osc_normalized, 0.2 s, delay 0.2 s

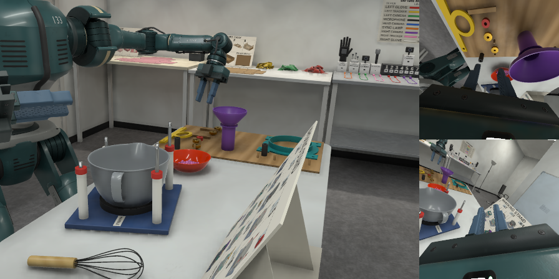R 568 -218 307, 24 97 -1, 69 -16 71, 20. L 255 522 169, 2 -44 -90, 100 3 0, 37. Base. Camera 1096 -540 439, -58 76 -29, 79 62 4

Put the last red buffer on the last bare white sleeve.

[0.000, 0.000, 0.000, 0.000, 0.000, 0.000, 0.64, -0.060, 0.055, -0.241, 0.014, 0.003, 0.030, 0.32, 0.000, 0.000, 0.000]
